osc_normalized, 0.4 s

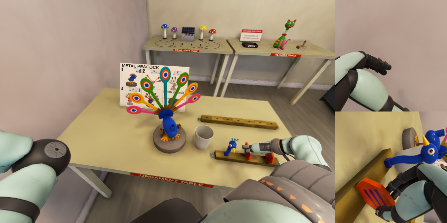R 169 -560 71, 34 -25 -91, 59 80 0, 21, tips 12 23 105, 18 56 106, 3 56 105. L 407 447 571, 94 29 -20, 32 -93 17, 81, tips 13 10 103, 18 -89 104, 3 -89 105. Base. Head -28 43. Camera 64 -41 648, 65 -35 -68, -47 -88 0

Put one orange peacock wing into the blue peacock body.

[0.010, -0.002, -0.002, 0.000, 0.000, 0.000, 0.68, 0.000, 0.029, 0.000, 0.000, -0.038, -0.001, 0.000, -0.025, 0.000, 0.000, 0.000, 0.000, 0.000, 0.000, 0.000, -1.00, 0.000, 0.000, 0.000, 0.000, 0.000, 0.000, 0.000, 0.000, 0.000, 0.000, 0.000, 0.000, 0.000, 0.000]
